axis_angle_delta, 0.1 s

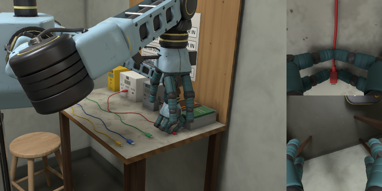R 352 -354 283, 0 0 -100, 0 100 0, 112, tips 19 -66 131, 19 66 131, -19 66 131, -19 -66 131. L 540 87 -8, -1 5 -100, 94 33 0, 0, tips 19 5 109, 19 -7 109, -19 -14 107, -19 13 107. Base. Camera 102 -947 520, 29 90 -32, 96 -29 2

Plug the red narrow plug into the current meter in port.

right position: 0.1 0.0 0.0; rotation: -0.95 0.21 -0.22 0.1
left position: -0.1 0.0 -0.8; rotation: 0.28 0.96 -0.04 0.3; thumb: 0.0 -0.3 -0.3; index: 0.0 0.6 -0.4; middle: 0.0 0.4 -0.1; ring: 0.0 -0.4 -0.1
base: 0.0 0.0 0.0
